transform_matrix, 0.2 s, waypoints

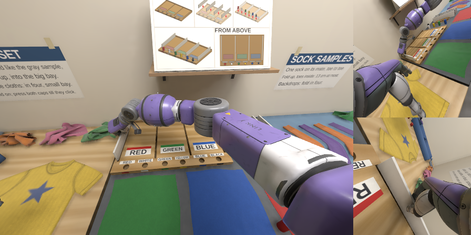R 700 -4 68, 49 -16 -86, 23 97 -6, 2, tips 16 37 124, 21 55 126, 4 53 125, -12 50 122. L 400 300 202, 0 0 -100, -64 77 0, 96, tips 15 12 123, 21 -106 124, 4 -106 125, -13 -107 122. Base. Head -28 36. Camera 174 -41 493, 71 -38 -59, -47 -88 0
right matrix: -0.844 0.227 0.486 0.700 0.166 0.972 -0.165 -0.004 -0.510 -0.058 -0.858 0.068; gripper: 0.002; thumb: 0.016 0.037 0.124; index: 0.021 0.055 0.126; middle: 0.004 0.053 0.125; ring: -0.012 0.050 0.122
left matrix: -0.768 -0.641 0.002 0.400 -0.641 0.768 -0.001 0.300 -0.001 -0.002 -1.000 0.202; gripper: 0.096; thumb: 0.015 0.012 0.123; index: 0.021 -0.106 0.124; middle: 0.004 -0.106 0.125; ring: -0.013 -0.107 0.122
base: 0.000 0.000 0.000
head: -0.487 0.630

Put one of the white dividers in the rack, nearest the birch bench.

right matrix: -0.844 0.220 0.488 0.700 0.167 0.974 -0.150 -0.004 -0.509 -0.045 -0.860 0.063; gripper: 0.000; thumb: 0.019 0.071 0.107; index: 0.019 0.033 0.115; middle: 0.005 0.044 0.120; ring: -0.012 0.046 0.120
left matrix: -0.762 -0.648 0.000 0.400 -0.648 0.762 -0.002 0.300 0.002 -0.002 -1.000 0.202
head: -0.479 0.618
